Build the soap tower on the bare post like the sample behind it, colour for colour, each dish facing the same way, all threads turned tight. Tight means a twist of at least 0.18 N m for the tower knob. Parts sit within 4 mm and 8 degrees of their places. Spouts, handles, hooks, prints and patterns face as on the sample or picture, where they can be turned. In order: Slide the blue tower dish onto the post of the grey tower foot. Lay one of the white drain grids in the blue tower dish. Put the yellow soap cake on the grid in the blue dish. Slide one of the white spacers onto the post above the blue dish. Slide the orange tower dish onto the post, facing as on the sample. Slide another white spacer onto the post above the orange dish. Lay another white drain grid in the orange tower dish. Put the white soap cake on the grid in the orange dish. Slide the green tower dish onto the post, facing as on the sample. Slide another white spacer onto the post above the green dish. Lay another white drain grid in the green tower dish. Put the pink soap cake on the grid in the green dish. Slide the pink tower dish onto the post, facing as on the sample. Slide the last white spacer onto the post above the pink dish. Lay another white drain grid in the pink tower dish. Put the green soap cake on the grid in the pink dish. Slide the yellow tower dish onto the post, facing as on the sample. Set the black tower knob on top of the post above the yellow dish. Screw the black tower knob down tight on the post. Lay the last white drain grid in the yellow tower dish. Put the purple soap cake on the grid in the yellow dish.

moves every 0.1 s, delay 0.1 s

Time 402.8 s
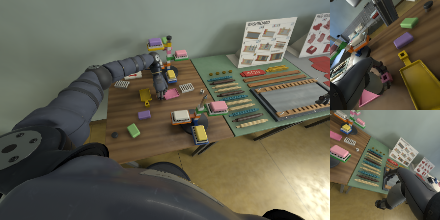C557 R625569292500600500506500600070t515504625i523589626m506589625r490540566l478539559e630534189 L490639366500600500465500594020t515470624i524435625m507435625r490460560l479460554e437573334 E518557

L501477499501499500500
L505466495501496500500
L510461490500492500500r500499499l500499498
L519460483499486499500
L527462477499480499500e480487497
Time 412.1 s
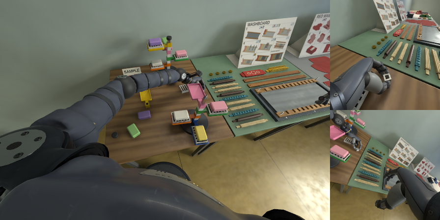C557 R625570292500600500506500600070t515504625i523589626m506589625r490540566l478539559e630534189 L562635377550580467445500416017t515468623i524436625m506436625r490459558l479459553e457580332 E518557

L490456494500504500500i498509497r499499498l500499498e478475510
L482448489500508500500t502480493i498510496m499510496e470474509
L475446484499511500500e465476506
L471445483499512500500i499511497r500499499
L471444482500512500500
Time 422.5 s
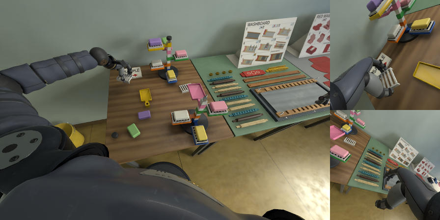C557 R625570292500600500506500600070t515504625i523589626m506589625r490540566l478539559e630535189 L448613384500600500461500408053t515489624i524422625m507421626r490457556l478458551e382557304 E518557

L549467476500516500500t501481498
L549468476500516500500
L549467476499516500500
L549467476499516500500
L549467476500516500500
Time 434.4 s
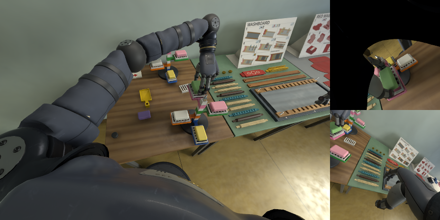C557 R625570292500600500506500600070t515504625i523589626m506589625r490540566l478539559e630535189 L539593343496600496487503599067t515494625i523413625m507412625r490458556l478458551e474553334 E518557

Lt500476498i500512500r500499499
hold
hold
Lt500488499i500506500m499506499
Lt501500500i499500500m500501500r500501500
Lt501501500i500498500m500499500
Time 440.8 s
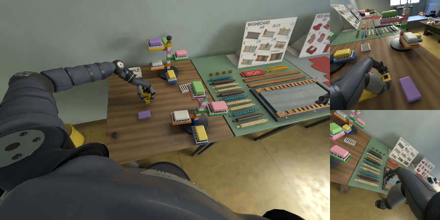C557 R625569292500600500506500600070t515504625i523589626m506589625r490540566l478539559e630535189 L477625351516586451405500468020t515470624i524435625m507434625r490459557l478459552e392563314 E518557

L537459498500480499500t504473490m499514494r500498499l500499499
L540459498500478499500
L540460498500478500500
L539461498500479500500e508479510
L537463498500480500500e511477512
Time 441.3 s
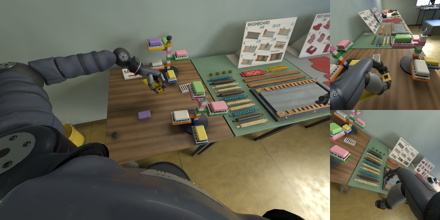C557 R625569292500600500506500600070t515504625i523589626m506589625r490540566l478539559e630535189 L497603351532586461423500436020t515470624i524435625m507435625r490457556l478458551e393555317 E518557

L536463498499480499500
L536464497499480499500
L537464496500479500500
L538463492500478500500
L540463487500476500500
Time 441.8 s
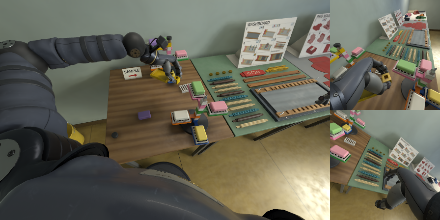C557 R625570292500600500506500600070t515504625i523589626m506589625r490540566l478539559e630535189 L520582348546586477454500411020t515470624i524435625m507435625r490457556l478458551e406544326 E518557

L539467478500474500500
L536473468500474500500e558469518
L530482458500475500500
L524490453500477499500
L517499457500481499500
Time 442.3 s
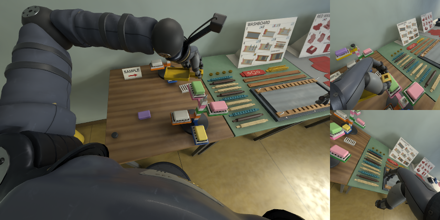C557 R625569292500600500506500600070t515504625i523589626m506589625r490540566l478539559e630535189 L536570334551586498494501400020t515470624i524435625m507435625r490457556l478458551e436530334 E518557

L511508466499486500500
L506515480499492500500e532497500
L502518491499496500500
L500512497
hold
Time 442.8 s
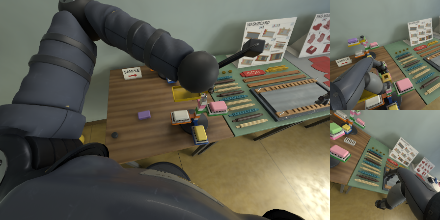C557 R625570292500600500506500600070t515504625i523589626m506589625r490540566l478539559e630535189 L541576321552585507513500401020t515470624i524435625m507435625r490457556l478458551e452529335 E518557

hold
L500500500500500501500
hold
hold
L500502500499500502500
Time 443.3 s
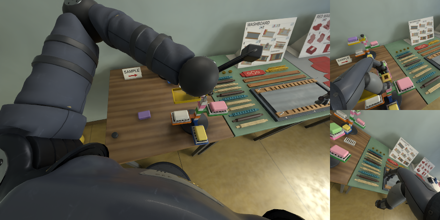C557 R625570292500600500506500600070t515504625i523589626m506589625r490540566l478539559e630535189 L541576321551586507513500401020t515470624i524435625m507435625r490457556l478458551e452529335 E518557

L500504500499499503500
L501508500499498503500
L501511500499499502500
L500512500
L499512500
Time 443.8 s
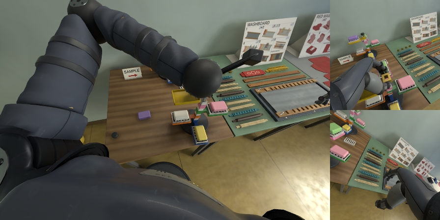C557 R625570292500600500506500600070t515504625i523589626m506589625r490540566l478539559e630535189 L541580321547588506514499401020t515470624i524435625m507435625r490457556l478458551e454531335 E518557

L499513500
L500513500
L500512499
L500510500
hold
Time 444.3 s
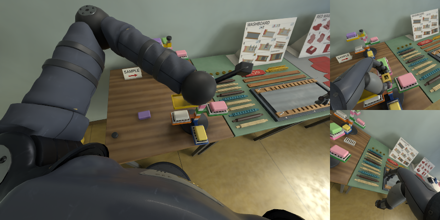C557 R625570292500600500506500600070t515504625i523589626m506589625r490540566l478539559e630535189 L541587321548588506514499401020t515470624i524435625m507435625r490457556l478458551e455535336 E518557

Le501497499
hold
hold
hold
L500501500t503475491i498514496m499512495
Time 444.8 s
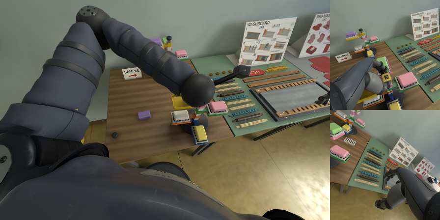C557 R625570292500600500506500600070t515504625i523589626m506589625r490540566l478539559e630535189 L541587321548588506514499401020t516470624i524435625m507435625r490457556l478458551e455534336 E518557

Lt501488497i499506499m499506498
Lt500501500i500499500m500499500
Lt500502500i500498500m500498500
Lt500503500i500497500m500497500
Lt500503500i500497500m500497500
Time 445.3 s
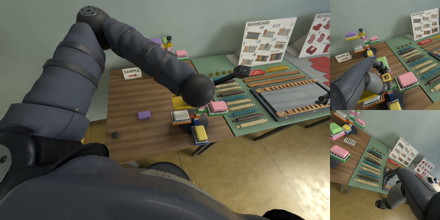C557 R625570292500600500506500600070t515504625i523589626m506589625r490540566l478539559e630535189 L541588321547588506514499401026t516473624i524433626m507432625r490457556l478458551e455534336 E518557

hold
Lt500502500i500499500m500499500r500501502l500501501
L499499500t500502500i499499500m500499500r500502506l501502505
L495493499t499505500i499496500m500496500r500501504l500501503
L490483499t499502500i500499500m500499500r500503504l501501505
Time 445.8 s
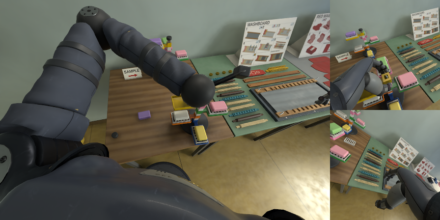C557 R625570292500600500506500600070t515504625i523589626m506589625r490540566l478539559e630535189 L541588321547588506514499401031t516476624i524430626m507430625r490459560l478460554e455534336 E518557

L482477502500503501500t500506500i500494500m499494500r500502504l501501504
L475477507500507502500
L468484513500514503500t500504500l500500502e441495494
L462493520500520504500m500499500r500499502e425505489
L457499524500525505500l500500501e417512480
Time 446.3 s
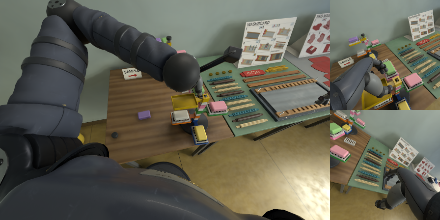C557 R625570292500600500506500600070t515504625i523589626m506589625r490540566l478539559e630535189 L528578325545589499499499400044t515482624i524424626m506423625r490461564l479461559e429531334 E518557

L454502524500528505500
L454506518502529505500
L455510511503529505500
L457515502503530506500
L458518495504530506500
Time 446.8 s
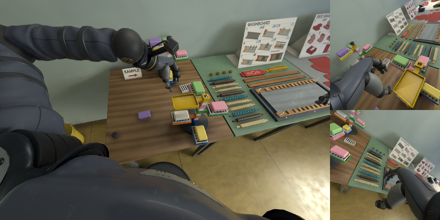C557 R625570292500600500506500600070t515504625i523589626m506589625r490540566l478539559e631535189 L504581333531593482451499413044t515483624i524423626m506424625r490460566l478461560e394541316 E518557

L459523487505530505500
L460526482505530504500
L461527479505530504500
L462527479506530504500
L462527478506530503500
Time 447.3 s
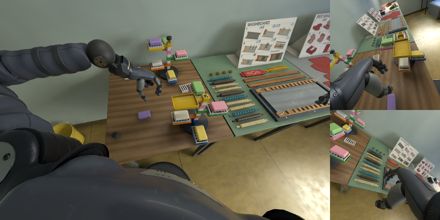C557 R625570292500600500506500600070t515504625i523589626m506589625r490540566l478539559e631535189 L480596324510597479410500456044t515483624i524423626m506424625r490460566l478461560e378549298 E518557

L461527478506530502500
L460527478506530501500
L460527479506530501500
L460527479506530500500
L461527478507531500500
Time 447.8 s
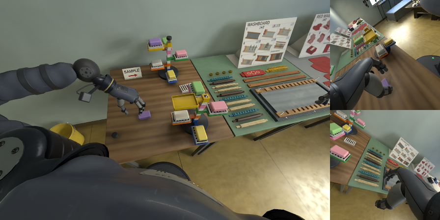C557 R625570292500600500506500600070t515504625i523589626m506589625r490540566l478539559e630535189 L458610313499599487400500509044t515483624i524423626m506424625r490460566l478461560e370551281 E518557

L461527478507530499500e494501475
Re500499500 L461526479506529498500e494503476
L465523481504526498500
L471519485504522498500
L479515489503516499500
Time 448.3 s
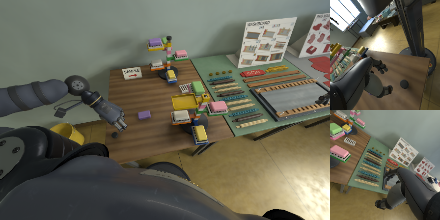C557 R625570292500600500506500600070t515504625i523589626m506589625r490540566l478539559e630535189 L440622303499600497415500552044t515483624i524423626m506424625r490460566l478461560e367551269 E518557

L486509493502510500500
L493505497501506500500
hold
L500500500
hold
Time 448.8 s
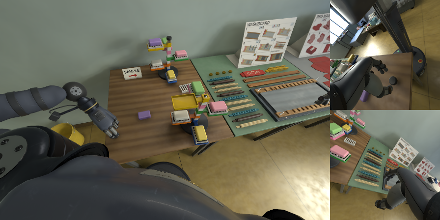C557 R625570292500600500506500600070t515504625i523589626m506589625r490540566l478539559e630535189 L435626300500600500423500563044t515483624i524423626m506424625r490460566l478461560e367551267 E518557

hold
L500505500
L500513500
L500519499
L500520499
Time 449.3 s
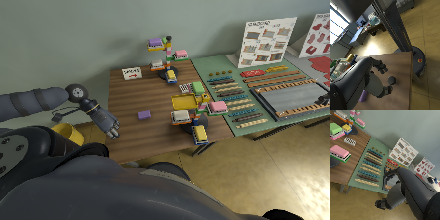C557 R625570292500600500506500600070t515504625i523589626m506589625r490540566l478539559e630535189 L435631300500600500423500563044t515483624i524423626m506424625r490460566l478461560e367551270 E518557

L500518500
L500515500
L500509500
L500504500
hold
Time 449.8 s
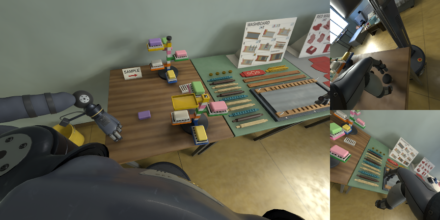C557 R625570292500600500506500600070t515504625i523589626m506589625r490540566l478539559e630535189 L435637300500600500423500563044t515483624i524423626m506424625r490460566l478461560e368551273 E518557

Lt500498500i500502500m500502500
L500499500t500490500i500511500m500510500
Lt500497500i500502500m500501500
Li500502500m500501500
Lt500497500i500506500m500505500
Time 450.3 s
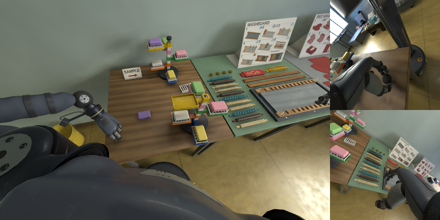C557 R625570292500600500506500600070t515504625i523589626m506589625r490540566l478539559e630535189 L435637300500600500423500563036t515478624i524428626m506427625r490460566l478461560e368551273 E518557

Lt500496500i500506500m500505500
Li500506500m500505500
Lt500496500m500503500
Lt500494499i499505499m500503499
Lt501488497i499507498m500505498r500500497l501500497
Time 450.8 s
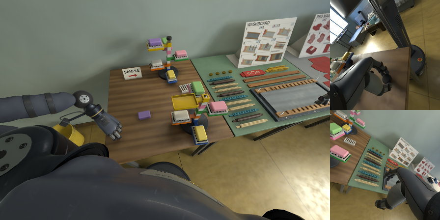C557 R625570292500600500506500600070t515504625i523589626m506589625r490540566l478539559e630535189 L435637300500600500423500563026t515475625i524435626m506434626r490460566l478461560e368551273 E518557

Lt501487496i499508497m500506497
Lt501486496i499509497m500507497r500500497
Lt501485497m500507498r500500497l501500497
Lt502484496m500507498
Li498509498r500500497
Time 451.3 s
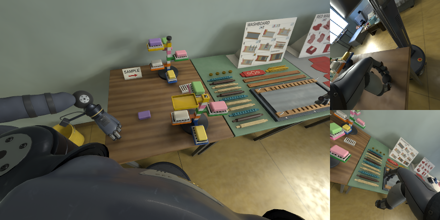C557 R625570292500600500506500600070t515504625i523589626m506589625r490540566l478539559e630535189 L435637300500600500423500563024t515474624i524436625m507435625r490460561l479461555e368551273 E518557

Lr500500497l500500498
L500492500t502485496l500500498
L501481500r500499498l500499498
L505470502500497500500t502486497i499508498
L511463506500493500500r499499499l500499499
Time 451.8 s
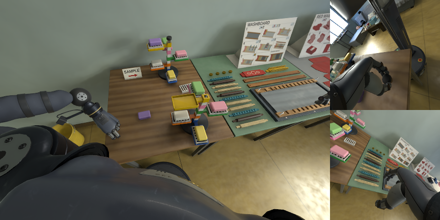C557 R625570292500600500506500600070t515504625i523589626m506589625r490540566l478539559e630535189 L436630301500600501422500562023t515474624i524436626m507435625r491460558l479460552e367551270 E518557

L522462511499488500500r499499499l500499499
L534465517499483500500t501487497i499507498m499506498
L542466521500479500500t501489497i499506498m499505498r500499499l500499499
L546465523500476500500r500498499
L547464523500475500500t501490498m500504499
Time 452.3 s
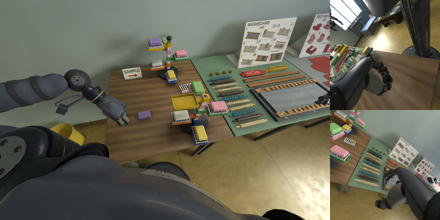C557 R625570292500600500506500600070t515504625i523589626m506589625r490540566l478539559e630535189 L454611310499600500406499534024t515474624i524436626m506435625r490458556l478458551e369551277 E518557

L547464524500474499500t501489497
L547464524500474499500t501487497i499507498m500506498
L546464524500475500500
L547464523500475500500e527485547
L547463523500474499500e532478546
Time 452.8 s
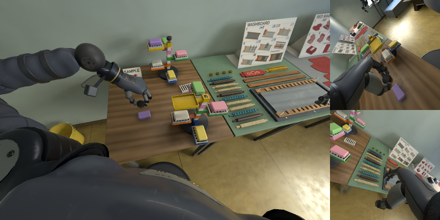C557 R625570292500600500506500600070t515504625i523589626m506589625r490540566l478539559e630534189 L482589324499600500401499484023t515474624i524436626m506435625r490457556l478458551e379547300 E518557

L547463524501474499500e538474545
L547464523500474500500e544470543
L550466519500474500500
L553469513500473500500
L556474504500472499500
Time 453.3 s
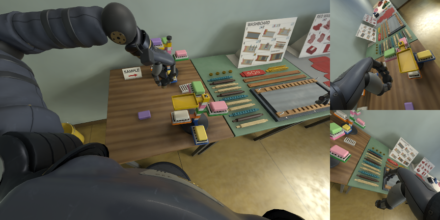C557 R625569292500600500506500600070t515504625i523589626m506589625r490540566l478539559e631535189 L506572333499600500417499444023t515474624i524436626m506435625r490457556l478458551e405530323 E518557

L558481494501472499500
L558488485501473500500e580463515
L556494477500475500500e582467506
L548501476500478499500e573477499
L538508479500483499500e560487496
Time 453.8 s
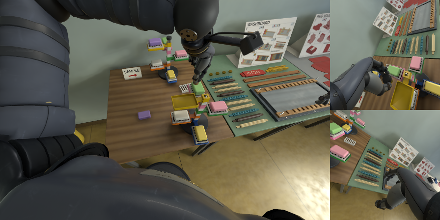C557 R625570292500600500506500600070t515504625i523589626m506589625r490540566l478539559e630535189 L537567324500600500455500411023t515474624i524436626m506435625r490457556l478458551e445513329 E518557

L524514487500489500500
L511518494500495500500
L502514498
L499506499500500499500
L499501500
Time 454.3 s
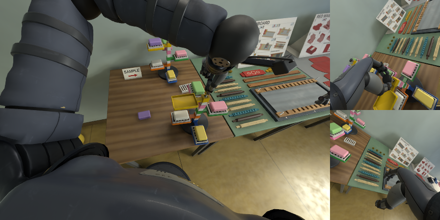C557 R625570292500600500506500600070t515504625i523589626m506589625r490540566l478539559e630535189 L542574321500600500461500408023t515474624i524436626m506435625r490457556l478458551e457514329 E518557

hold
hold
L501503500
L501507500
L501510500
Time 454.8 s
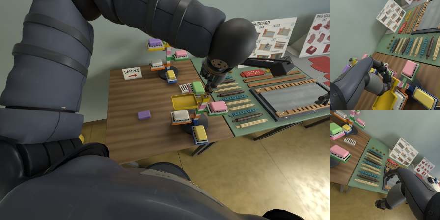C557 R625570292500600500506500600070t515504625i523589626m506589625r490540566l478539559e630535189 L542575322500600500461500408023t515474624i524436626m506435625r490457556l478458551e458515329 E518557

L500510499
L500507499
hold
Lt500488497m500505498
hold
L500500500500501500500
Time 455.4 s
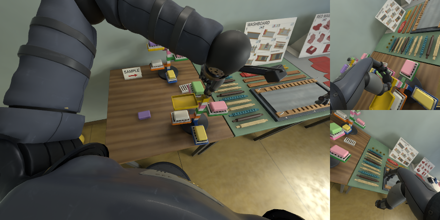C557 R625570292500600500506500600070t515504625i523589626m506589625r490540566l478539559e630535189 L542578322500600500461500408023t515474624i524436626m506435625r490457556l478458551e458516330 E518557

L500500500500516500500
L500500500500536500500e467513508
L499500500499548500500t501486496
L499500500500550500500
L500500501500547500500
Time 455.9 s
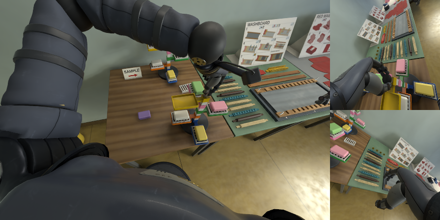C557 R625570292500600500506500600070t515504625i523589626m506589625r490540566l478539559e631535189 L542578321499600500415499448023t515474624i524436625m506435625r490457556l478458551e444524333 E518557

L500500501500545500500t500486496i498508498m500506498
L500500501499543499500t500485496
L500500501499543499500t500484496
L500500502499544500500
L501500502500547501500t500485496
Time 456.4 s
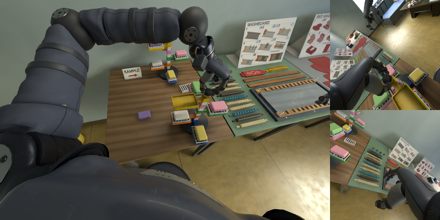C557 R625569292500600500506500600070t515504625i523589626m506589625r490540566l478539559e631535189 L542578322500600500406500534023t517474624i524436626m506435625r490457556l478458551e441538337 E518557

L501500501500550500500t499486496
L501500501499553500500m500505499
L501500501499554501500t497487497
L501500501500554501500e552502495
Re500500500 L501500501500554500500t497488497i499508498
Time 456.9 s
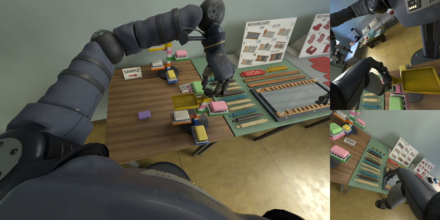C557 R625570292500600500506500600070t515504625i523589626m506589625r490540566l478539559e630535189 L542579322500600500465500594023t517473624i524436626m506435625r490457556l478458551e462548337 E518557

L502501500500554500500m501504499e548484487
Re500503501 L502500500500554501500t496490497i499507498e546469483
L502500500500540502500t496491498m500503499e535471485
L502500500500519501500t496492498i499506498
hold
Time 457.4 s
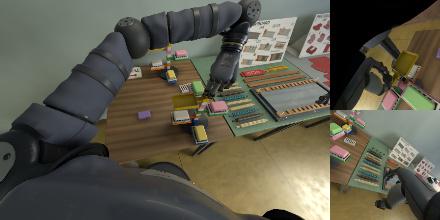C557 R625570292500600500506500600070t515504625i523589626m506589625r490540566l478539560e630534190 L542578322501600499539500592024t516473624i524435626m506434626r490457556l478458551e479538331 E518557

hold
L501500500500500500500t497491497i499507498m500505498
L501500500
hold
Lt498491498
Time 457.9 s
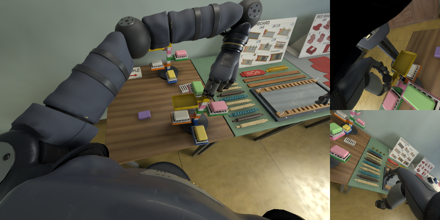C557 R625570292500600500506500600070t515504625i523589626m506589625r490540566l478539559e630534189 L542578322501600499539500592024t515473624i525435626m506434625r490457556l478458551e479538331 E518557

hold
Lt499495499i499504499m500503499
L502500499501499501500t500499500i500501500m500501500
L503500499501498501500t500501500i500499500m500499500
L502500499501498501500t500503500i500497500m500497500
L502500500500498501500t499504500i500496500m500496500
